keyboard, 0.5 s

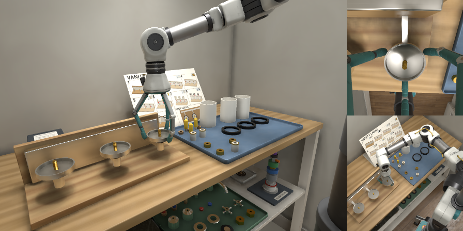R -54 268 650, 1 100 0, 99 -1 14, 86, tips 0 -49 199, 43 25 199, -43 25 199. Base. Camera 369, -1 30 95, 100 3 0

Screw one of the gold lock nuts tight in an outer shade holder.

> r43 z14 thumb 0 -7 0 index 5 3 0 middle -6 3 0
